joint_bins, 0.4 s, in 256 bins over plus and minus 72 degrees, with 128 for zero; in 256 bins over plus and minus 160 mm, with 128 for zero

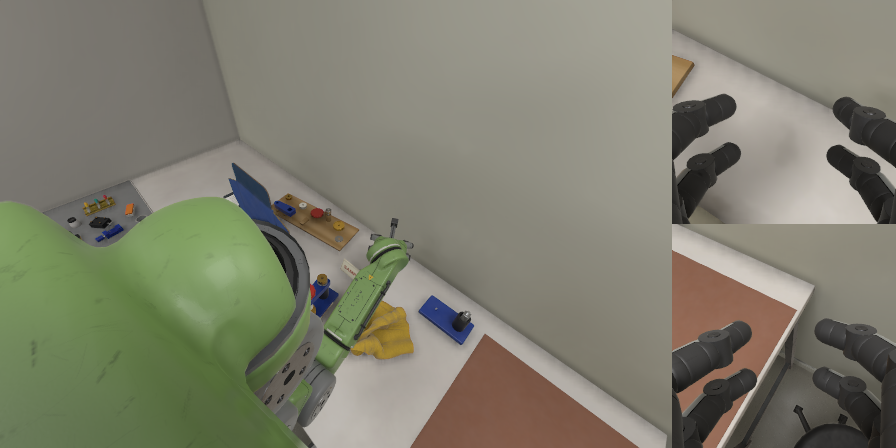R joints 51 -14 87 44 96 -134 72, 492 -422 1121, 58 39 -71, 56 -83 0, 40, tips 18 -28 146, 18 28 147, -18 28 147, -18 -28 147. L joints 14 -18 38 91 6 -77 132, 568 381 979, 63 41 -66, 55 -84 1, 62, tips 18 39 147, 18 -39 147, -18 -38 147, -18 39 147. Torso joints 786. Base. Head 51 45. Camera 84 62 1635, 44 55 -71, 78 -63 0

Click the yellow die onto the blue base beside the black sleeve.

128 128 128 128 128 128 128 81 128 128 128 128 128 128 128 128 128 128 128 128 142 144 124 111 121 130 138 125 128 128 128 128 128 128 128 128 128 128 128 128 128 128 128 128 128 128
